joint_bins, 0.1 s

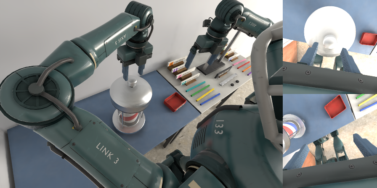R joints 114 51 -82 117 -64 106 -94, 355 -195 415, 1 0 -100, -26 -96 -1, 110. L joints 118 27 -97 94 -65 94 -114, 442 86 401, 1 0 -100, 0 -100 0, 56. Torso joints 410. Base. Camera 122 316 766, 47 -43 -77, -56 -82 11

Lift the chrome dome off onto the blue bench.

128 128 128 128 128 128 128 255 124 129 126 132 124 123 130 130 128 128 128 128
